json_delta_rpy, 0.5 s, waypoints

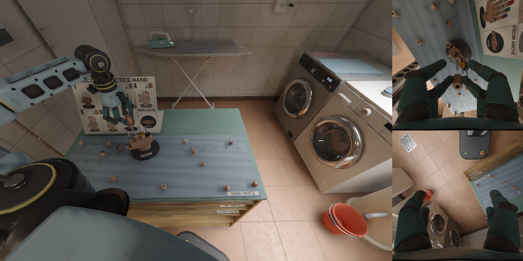R 333 -240 456, 0 0 -100, 0 100 0, 112, tips 19 -66 131, 19 66 131, -19 66 131, -19 -66 131. L 344 483 239, 1 -1 -100, 98 19 1, 36, tips 19 24 131, 19 -28 131, -19 -14 133, -19 15 133. Base. Head 29 49. Camera 120 39 632, 58 31 -75, 48 -88 0

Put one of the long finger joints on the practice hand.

{"right": {"position": {"x": 0.3, "y": -0.2, "z": -0.1}}, "left": {"position": {"x": -1.6, "y": 3.0, "z": -2.1}, "rotation": {"roll": 0.3, "pitch": 0.2, "yaw": 0.0}, "thumb": {"thumb_x": 0.0, "thumb_y": 0.2, "thumb_z": -0.6}, "index": {"index_x": 0.0, "index_y": -0.3, "index_z": 0.1}, "middle": {"middle_x": 0.0, "middle_y": 9.7, "middle_z": -3.4}, "ring": {"ring_x": 0.0, "ring_y": -9.7, "ring_z": -3.3}}}
